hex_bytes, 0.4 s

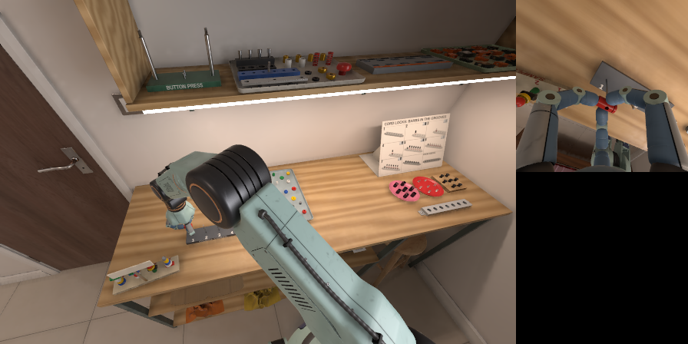R -279 679 371, -5 100 1, 98 4 21, 14, tips 0 -14 131, 14 7 132, -13 8 132. Base. Camera 774, 0 71 71, 100 0 0

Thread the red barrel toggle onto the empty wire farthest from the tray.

8277F3842800800800FF48007FF7F27F78137FA800800800800800800
